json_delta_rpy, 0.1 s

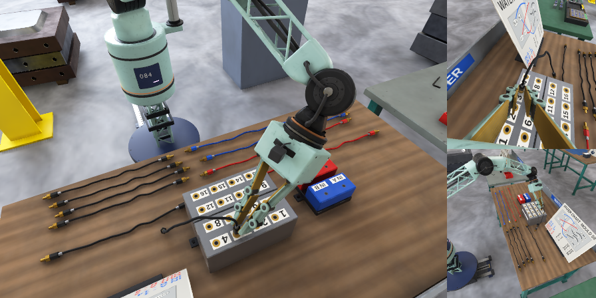R 1101 34 151, 13 -59 -80, -98 -21 0, 16. Base. Camera 1355 -116 721, -63 26 -73, 41 91 -3

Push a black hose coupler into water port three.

{"arm": {"position": {"x": -0.1, "y": 0.1, "z": -1.2}, "grip": 0.00}}
